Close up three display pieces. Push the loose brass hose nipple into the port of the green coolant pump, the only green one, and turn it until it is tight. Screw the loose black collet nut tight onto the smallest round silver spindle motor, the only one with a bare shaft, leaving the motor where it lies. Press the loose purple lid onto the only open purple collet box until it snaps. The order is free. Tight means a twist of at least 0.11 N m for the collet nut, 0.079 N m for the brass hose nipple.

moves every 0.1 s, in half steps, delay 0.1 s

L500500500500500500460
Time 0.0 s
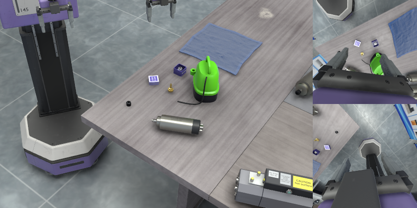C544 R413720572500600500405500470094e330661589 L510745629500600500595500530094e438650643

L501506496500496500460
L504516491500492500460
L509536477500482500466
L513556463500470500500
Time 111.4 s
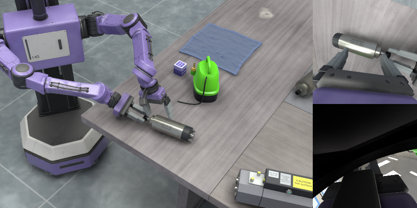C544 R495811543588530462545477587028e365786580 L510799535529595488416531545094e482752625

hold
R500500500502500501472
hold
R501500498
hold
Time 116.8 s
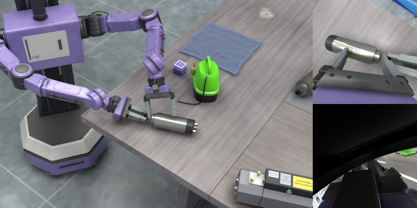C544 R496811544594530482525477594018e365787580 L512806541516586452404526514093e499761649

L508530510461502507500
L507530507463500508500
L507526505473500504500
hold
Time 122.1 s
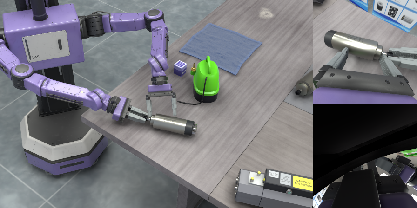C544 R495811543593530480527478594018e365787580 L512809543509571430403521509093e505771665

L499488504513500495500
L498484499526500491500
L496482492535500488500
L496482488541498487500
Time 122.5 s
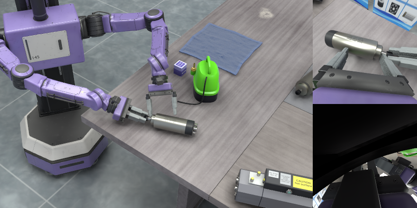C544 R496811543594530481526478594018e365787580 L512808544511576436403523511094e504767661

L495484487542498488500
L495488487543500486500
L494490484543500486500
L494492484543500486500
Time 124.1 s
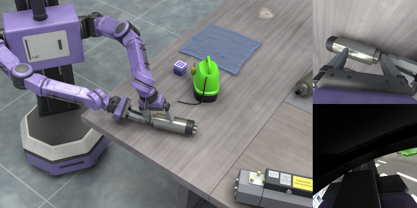C544 R496811544594530481526478594018e365787580 L510806536532595503410530531093e475756617

L513518513463500508500
L511518515457500509500
L511520512457502509500
L512522511457502509500
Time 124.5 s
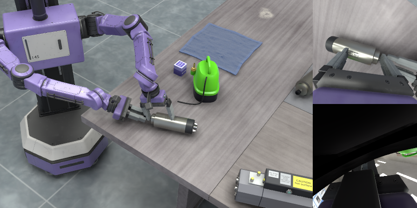C544 R496811545594530482526477594018e365787580 L510805538526595486408529525093e488754631

L510522510457502509500
L510524510456500508500
L510526510457500507500
L509524508457500507500
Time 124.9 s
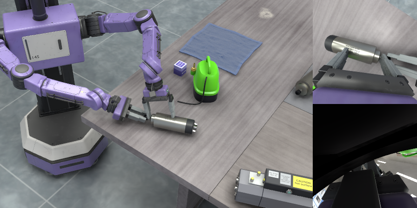C544 R495811544594530481526478594018e365787580 L511806540519591463406527519094e497759645

L509524508458500508500
L508526510458500508500
L509528508458500508500
L506528509461500507500
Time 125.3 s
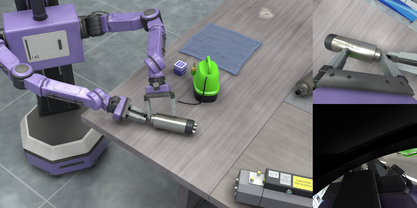C544 R495811544594530481526478594018e365787580 L511806541513582445404524513093e502764655

L505528506472500505500
L505526503486500500500
hold
hold
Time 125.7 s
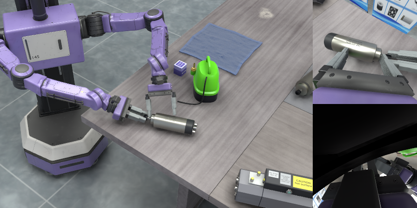C544 R495811544594530481526478594018e365787580 L512808543508571430402520509093e505771665

hold
L502516497502498494500
hold
hold
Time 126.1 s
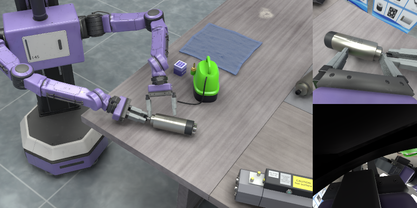C544 R495811543593530480527478594018e365787580 L512808543509571430403521509093e505771665

hold
L503506502501500496500
L501496506501500498500
L501492503512500493500
L498486499526500491500
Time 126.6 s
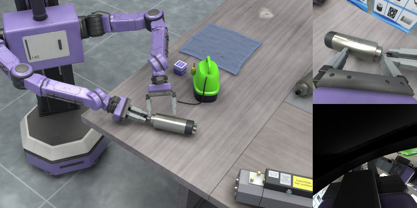C544 R495811543593530481526478594018e365787580 L512808543509571430403521509093e505771666

L496484492536500486500
L495482489541500487500
L495486487542498485500
L495488487543498486500
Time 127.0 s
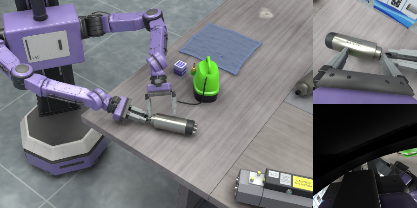C544 R496811543594530481526477594018e365787580 L512806542513582445404525514094e502763655

L494490484543500486500e459458411
L494492484543500486500
L494494484543500486500
L494496484543500486500
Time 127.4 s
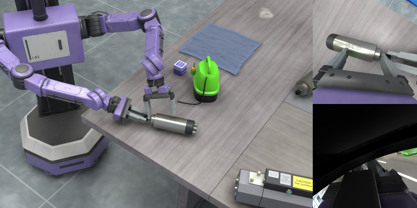C544 R496811543594530481526477594018e365786580 L511805540520592466406528520094e495757641

L494498484543500486500
L492500483543500486500
L494504484543500486500
L494506484541500487500
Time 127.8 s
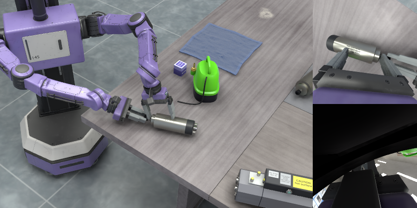C544 R496811543594530481526477594018e365787580 L511805537527596489408529527094e483754625

L496512488530500489500
L499518494516500491500
L503522502505500493500
L508524506498500496500
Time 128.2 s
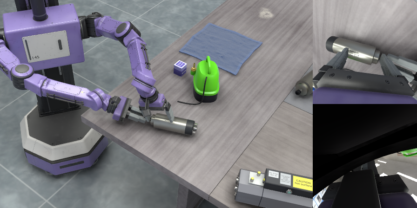C544 R496811543594530481526478594018e365787580 L510806536532595504410529532093e474757615

L510524510486500500500
L512522511473500504500
L513522513463500508500
L513522513458500508500
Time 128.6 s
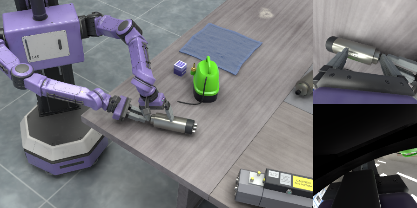C544 R496811544594530481526477594018e365787580 L510806537530595497409530529093e482755623

L514524512457502509500
L513526509457502507500
L512528511457502507500
L510528510457500507500
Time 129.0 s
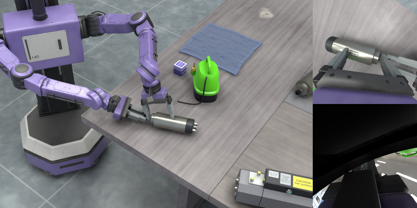C544 R496811545594530482526478594018e365787580 L510805539523594474407528522093e493756638

L510530510458500508500
L510532510458500508500
L512534508458502508500
L510536507458500508500
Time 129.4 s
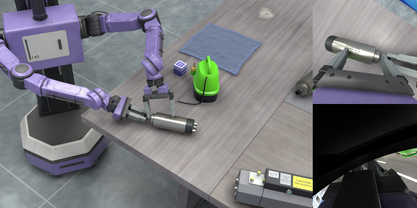C544 R495811544594530481526478594018e365787580 L511806541516587453404526515093e501763652

L508536506459500506500
L508534506461500505500
L507532505472500502500
hold
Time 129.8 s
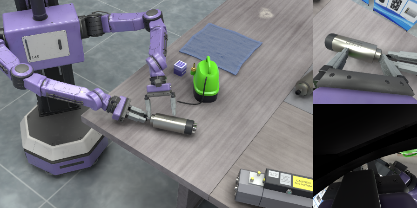C544 R495811544593530481526478594018e365787580 L512807542511575435403522510093e504769661

hold
hold
hold
hold
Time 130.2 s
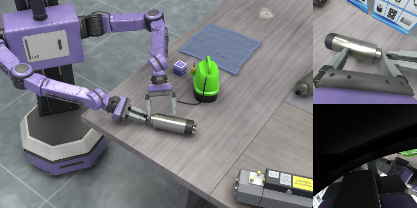C544 R495811543593530481526478594018e365787580 L512808542509570429402520508093e505771665

L502510501503500495500
L501496506499500497500
L501486513
L503476521499500497500
L505460528505500496500
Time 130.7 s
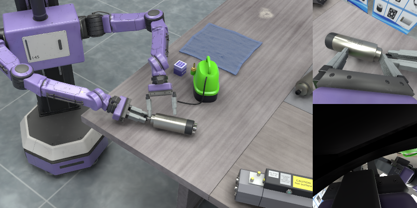C544 R496811543594530481526478594018e365786580 L512807543508570429402520508094e505771666

L506448533511500495500
L506446531516500494500
L505450525519500494500
L504464515516500494500
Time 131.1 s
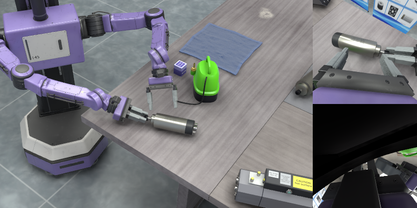C544 R496811543594530481526477594018e365787580 L513800548510574433403522510094e504769668

hold
hold
hold
hold
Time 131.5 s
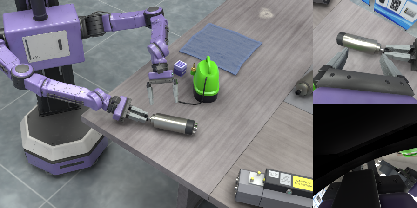C544 R496811543594530481526477594018e365787580 L514796550512577438403524511094e504767667

R503500499
R507500497
R512498496
R514500497 L500500500
R511500498
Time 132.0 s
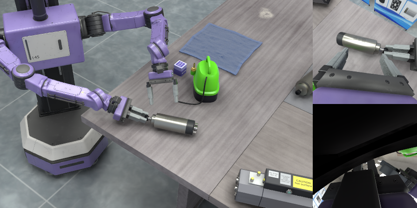C544 R497811543594530481526477594018e367788582 L514796550512577438403524511094e504767667

hold
hold
hold
hold
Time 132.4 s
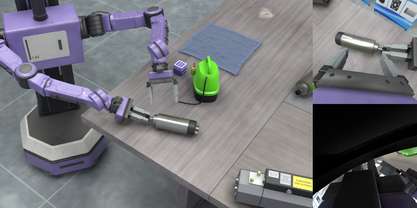C544 R498811543594530481526477594018e368789583 L514796550512577438403524511094e504767667

hold
R497500501500500500518 L499494512502498501460
R496500502 L500486529502494504460
R494500501 L501470559507486507460
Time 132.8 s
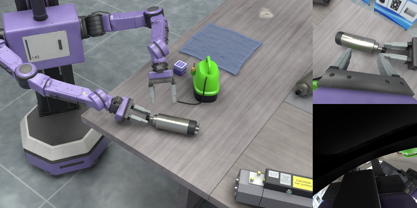C544 R498811543594530481526477594036e368788583 L514795551512578438403523510054e504768668

L502458586510480510500
R492496502 L506448608515476513500
R483492503 L510448623517472514500
R467486506 L520454630519472515500
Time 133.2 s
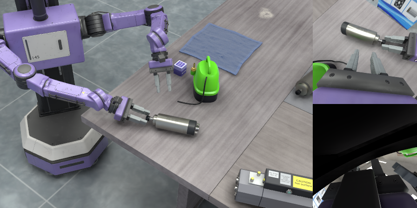C544 R497811543594530481526477594036e367788582 L514789564514581444402518501036e504769674

R448482508 L529462631519470515500
R430474510 L540474629519470515500
R416462510e400450437 L550484629519470515500
R406448510 L558494627519470515500
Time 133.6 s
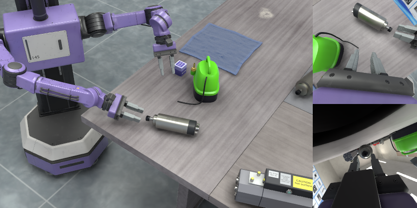C544 R489808544593530481526478594036e358780574 L519783585516587454401510487036e504774683

R401436510 L566500627519470515500
R404432509 L572508625519470515500
R408434507 L581514619520468516500
R423446506 L590528591520468516500
